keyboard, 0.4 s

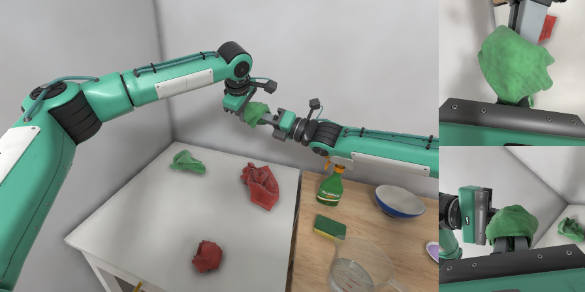R 109 255 583, -81 -7 59, 39 68 62, 9. L 80 276 615, 22 88 42, -55 46 -70, 6. Base. Head 12 32. Camera 1402, 0 53 85, 100 0 0

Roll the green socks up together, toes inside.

R> d2 s1 i10 e1 l7 L> x1
